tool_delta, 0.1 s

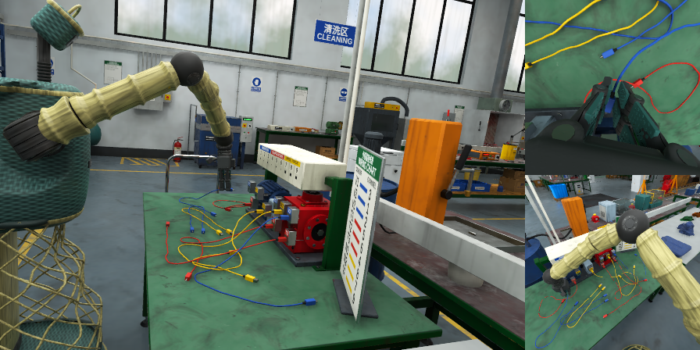R -137 392 1705, 10 99 1, 3 -1 100, 13. Base. Camera 533, 2 18 98, 100 -10 0

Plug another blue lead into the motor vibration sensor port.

R468486492497500467487 B500500500
